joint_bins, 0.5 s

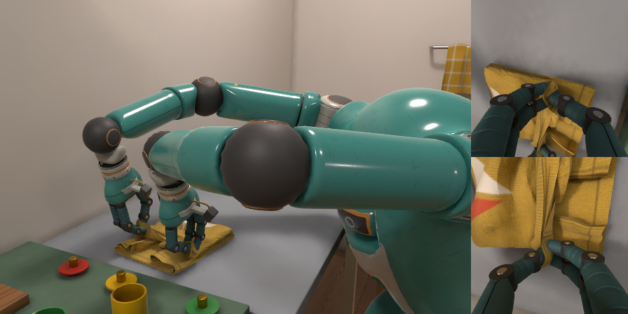R joints 127 46 -96 68 107 -99 0, 576 -170 41, -23 -25 -94, 64 69 -34, 0, tips 0 -9 146, 12 4 146, -12 5 146. L joints 127 46 -89 95 -64 62 117, 475 -57 40, -16 -36 -92, 65 66 -37, 0, tips 0 7 144, 12 -8 146, -12 -6 147. Torso joints 329. Base. Camera 511 697 425, -17 -95 -26, -98 18 -1

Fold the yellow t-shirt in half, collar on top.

127 110 127 101 128 118 119 0 128 128 128 128 128 128 128 128 128 123 131 131 126 133 127 122 0 128 128 128 128 128 128 128 128 128 128 128 128 128
